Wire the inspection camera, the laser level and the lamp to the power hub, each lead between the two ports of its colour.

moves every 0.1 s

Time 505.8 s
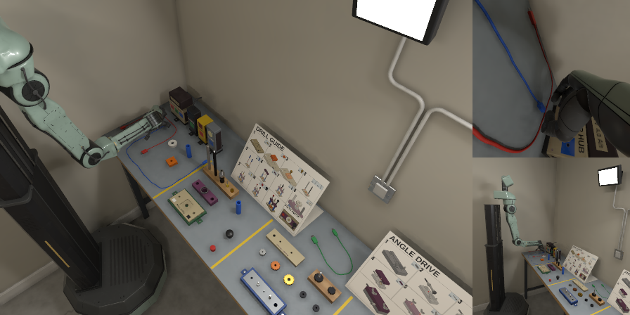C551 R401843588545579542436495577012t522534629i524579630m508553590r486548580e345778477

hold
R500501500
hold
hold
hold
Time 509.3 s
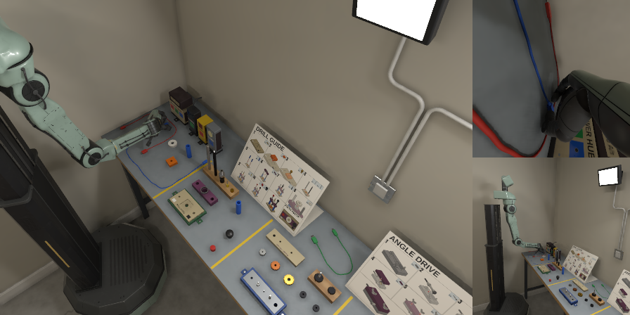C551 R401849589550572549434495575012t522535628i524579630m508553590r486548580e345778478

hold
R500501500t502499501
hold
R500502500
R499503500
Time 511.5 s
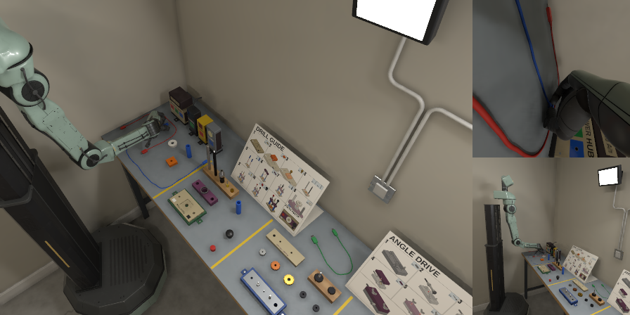C551 R400849587549572549434494575000t522542628i524569630m508553586r486548577e344778476

R500500499i504481489m500500496r500500497
R500498499499501501500m500500496r500500497
R501496499500504502500t503519490i504481488m500500496r500501497
R501493498500506503500t502515492i503484491m500500496r500501497
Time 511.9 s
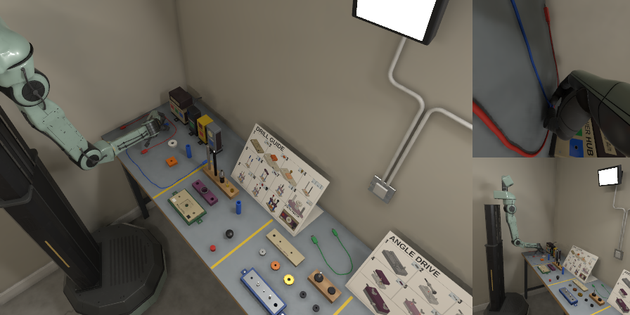C551 R400848587550573547437493577000t522542628i525568631m508553581r486549573e343778475

R501492496500507503500t502511494i502488493m500500497r500501497
R502491495500508504500t501508496i501491495m500500497r500501497
R503490493500510504500m500501497r500501497
R504490492501513504500r500501498
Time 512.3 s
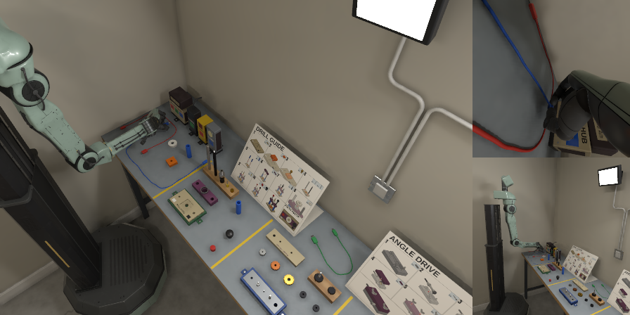C551 R401844584551576541447490584000t522542628i525568631m508553577r486550569e340779472

R503490489501515504500t502509496i502491495r500502498
R504488487502516504500
R504488484502517504500r500501500
R504489483502517503500i501491495
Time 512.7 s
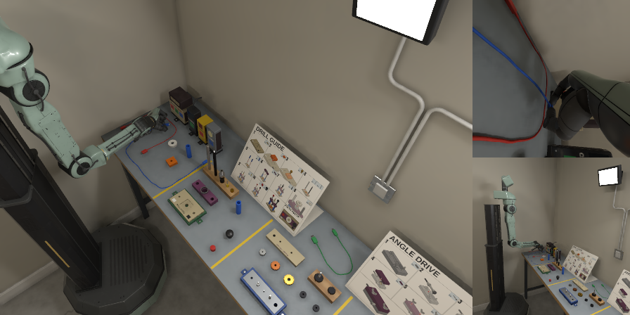C551 R403840578554579530470485594000t522542628i526568631m508554576r486552567e335780465

R503490483502517502500t501510495i501490494
R503491483502517502500t502513493i502487492
R503492483503516502500t502515492i502485491
R503492482502515501500t502517491i502484489
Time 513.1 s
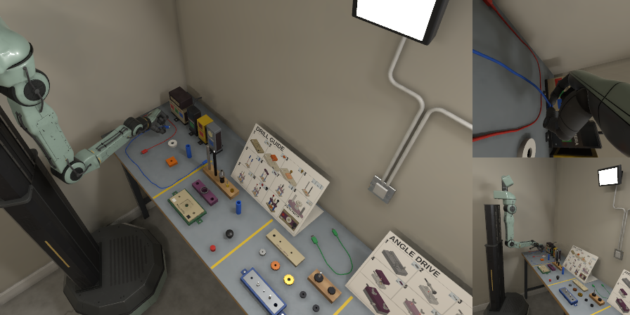C551 R404836570557580519495481598000t523542628i529567631m508554576r486552567e330779459

R502493481502515501500t503519490i500482488
R503493480502516501500
R503494478501517501500
R502494476500517500500
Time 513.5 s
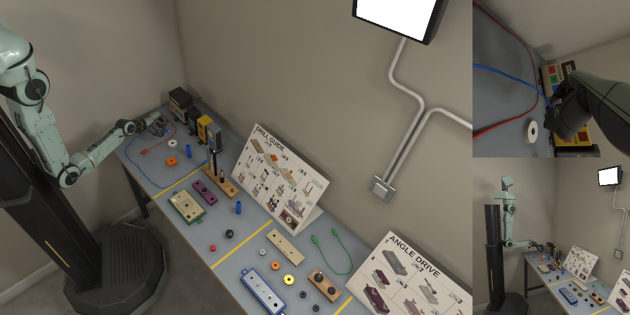C551 R405833560558581507519478596000t522542628i525568631m508554576r486552567e327779453

R502495473500518500500
R502496471500519501500
R502497469499519500500
R502499468498519500500
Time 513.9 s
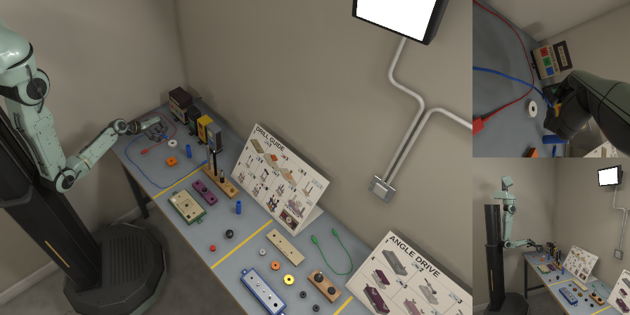C551 R406831547558581491544478587000t522542628i524568631m508554576r486552567e325778447

R502502467497519501500
R502504465495519501500
R501506462494519500500
R501510461494518500500
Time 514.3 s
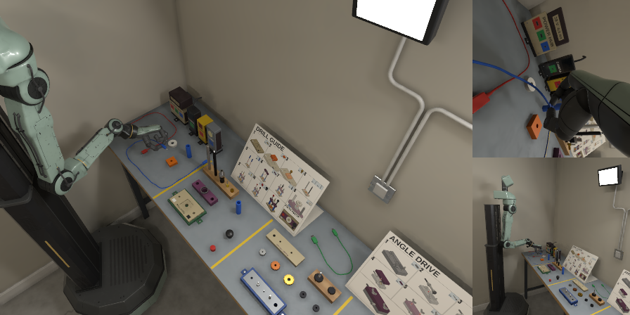C551 R407832531552581472567482572000t522542628i524568631m508554576r486552567e324778444

R501513459493518501500
R501516456491517501500
R501519456491516501500
R501521460492514501500
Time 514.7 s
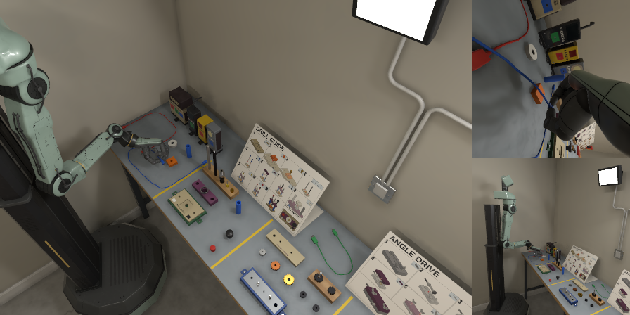C551 R407838511542577452583489555000t522542628i524568631m508554576r486552567e323777443

R500522465492512501500
R500520472493509501500
R500518479495506500500
R500515487497503500500
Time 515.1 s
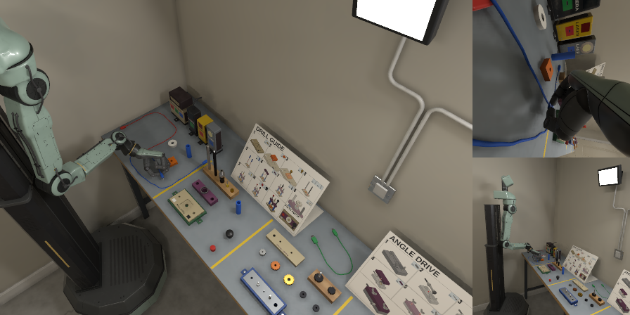C551 R407846498534573440590494543000t522542628i524568631m508554576r486552567e323777444

R500511493t503516492i503485491m500500499r500500499
R500506497t503511494i502489493m500501498
Rt503508496i501491495
Rt502510495i501490494m500500501
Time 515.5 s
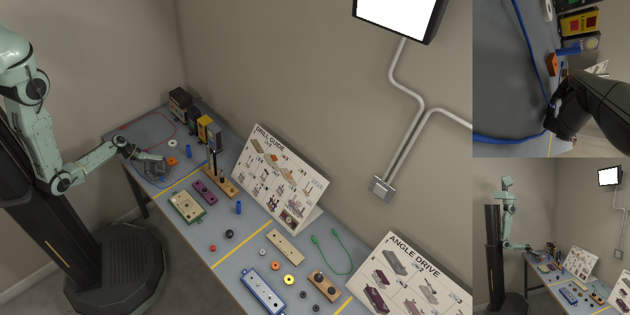C551 R407849496533572439590494543001t522542628i524568631m508555574r486552567e322777444

Rt502513494i502488493
Rt502511495i502490494m500500501
Rt501504498i501496498m500500499
Rt500499500i500501500
Rm500500499
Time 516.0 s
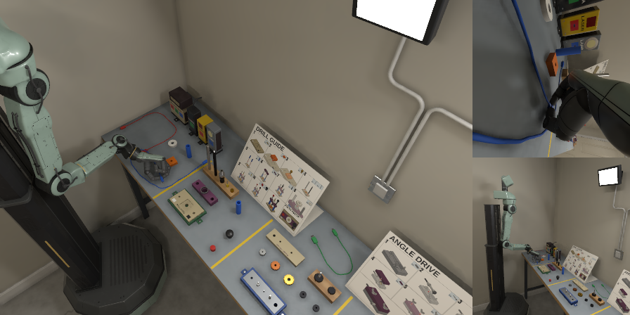C551 R407849496533572439590494543001t523541628i525568631m508555575r486552566e322777444

Rt500499500i500501500
Rt501499500i500501500
Rt500497500i499504500m500500501r500500501
Rt500493501i498510500m500499505r500498504
R500500500500501500500t500489502i498513500m500497508r500497507
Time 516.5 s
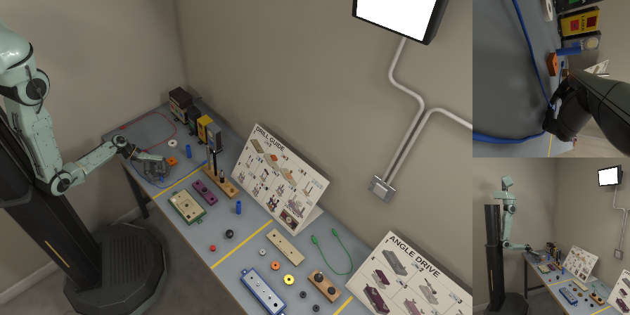C551 R407849496533572439590495543007t522538628i524573631m508554576r486552568e322777444

Rt500489502m500498509r500497508
Rt501491501i500502500m500499508r500498507
Ri500498500m500501506r500499505
Rt501497500m500501504r500500504
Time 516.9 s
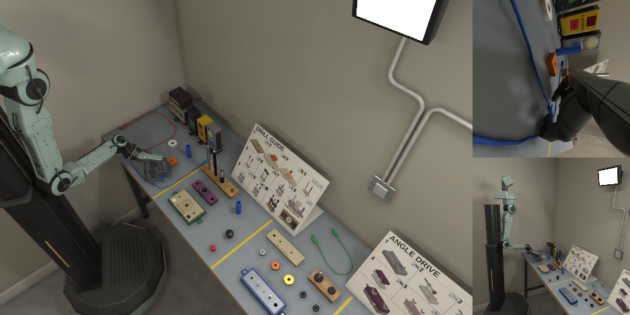C551 R407849496533572439591495542020t522527629i523581631m508552587r487548577e323778444

Rt501499500
Rt501500500
Rt501501500m500500501
Rt501502500
Rt501502500
Rt501503499
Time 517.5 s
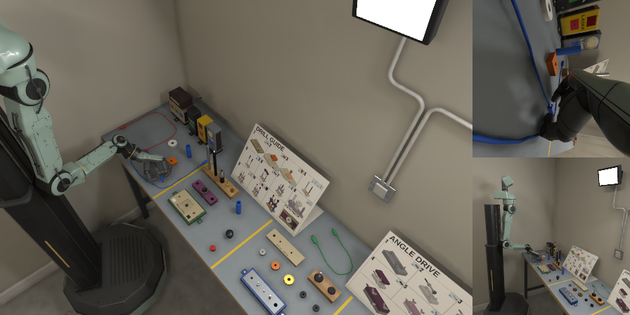C551 R406849496533572439591495542018t522529628i523580631m508553589r486548580e323778444

Rt501502500
hold
Rt500501501
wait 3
R500499500
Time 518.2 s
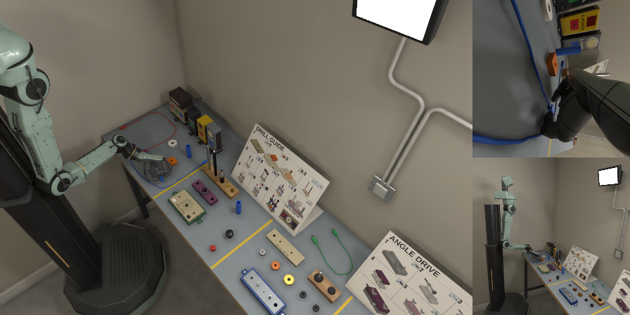C551 R407849496533572439591495542015t522532629i523580631m508553589r486548580e323778444

R500498500
R499495501
R498493503501499500500t500501500
R496491508503499500500
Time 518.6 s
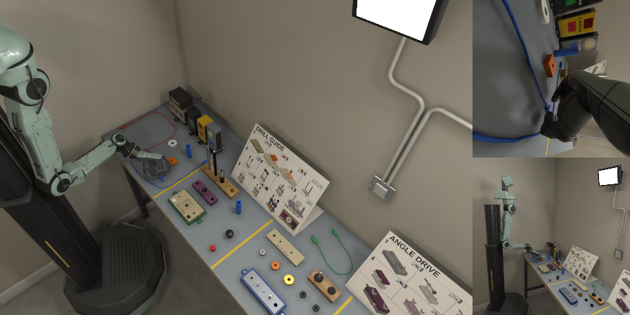C551 R406847497533573440590494543015t522532629i523580631m508553589r486548580e322777443

R493489514505499500500
R489489520508498501500t500501500
R485490524512497501500
R482491528515497501500
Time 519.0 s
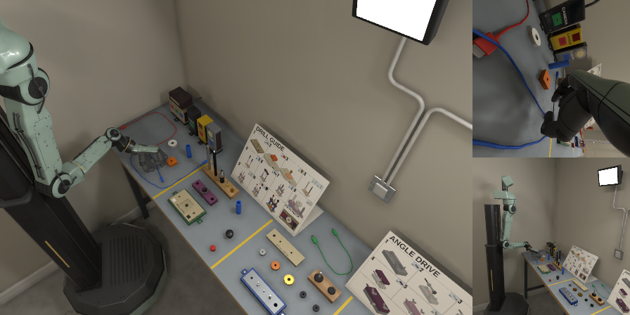C551 R400842507535581453589488544014t523533629i523580631m508553589r486548580e323777441

R478492533518496502500
R474493537522495503500
R471494538525494505500
R468496539526493507500
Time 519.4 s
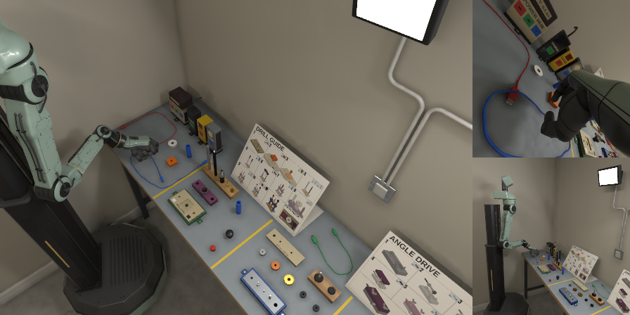C551 R389840525533593485586477545014t522533629i523580631m508553589r486548580e325776435

R465498541527493508500
R463501541526492510500
R461502541524491513500
R461502541520490515500
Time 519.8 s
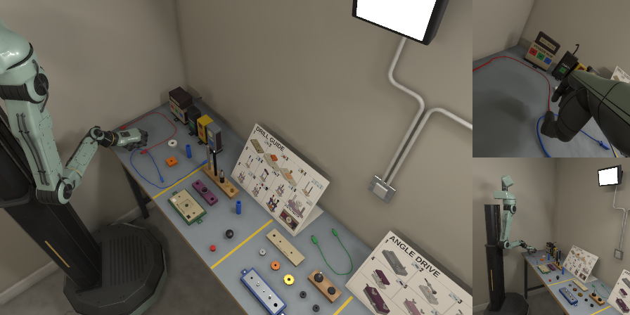C551 R372840545517596523584474547014t522533629i523580631m508553589r486548580e329774431

R461502542516490517500
R462502542511490519500
R463501543508489520500
R468500540506489518500
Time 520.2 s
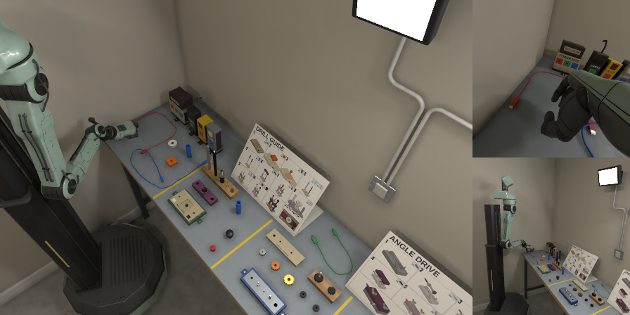C551 R354841564487592537582488556014t522533629i523580631m508553589r486548580e330776437

R474500537504491516500
R479500531503493513500
R483501525503495510500
R488502518502497506500
